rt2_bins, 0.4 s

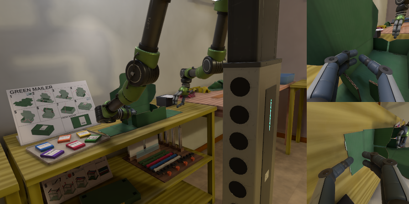R 484 -317 49, 5 74 -68, 5 67 74, 20, tips 0 -19 145, 12 18 146, -12 18 146. L 553 44 84, 55 -83 -10, -82 -52 -23, 2, tips 0 11 146, 12 -9 147, -12 -9 146. Base. Camera -368 765 373, 69 -69 -21, -72 -70 -7

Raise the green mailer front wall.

0 126 129 118 128 128 128 213 128 128 128 128 128 128 128 128 128 128 128 128 128 128 128 250 128 128 128 128 128 128 128 128 128 128 128 128
